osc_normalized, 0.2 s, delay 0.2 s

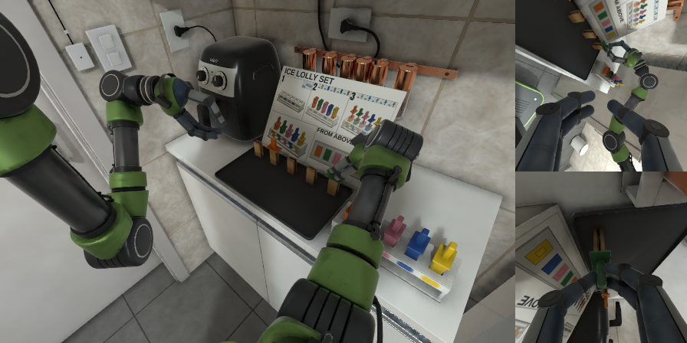R 651 161 1023, -12 57 -82, -98 -22 -1, 6, tips 0 -11 144, 12 12 146, -12 11 146. L 384 309 1203, 51 -62 -60, 43 -43 80, 17, tips 0 18 145, 12 -17 147, -12 -17 147. Base. Camera 218 -169 1489, 36 66 -66, 83 -54 -9

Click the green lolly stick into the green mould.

[-0.004, -0.007, 0.133, 0.000, 0.000, 0.000, 1.00, 0.000, 0.000, 0.000, 0.000, 0.000, 0.000, 0.000, 0.000, 0.000, 0.000, 0.000, 0.000, 0.000, 0.000, 0.000, 0.73, 0.000, 0.000, 0.000, 0.000, 0.000, 0.000, 0.000, 0.000, 0.000, 0.000, 0.000, 0.000]
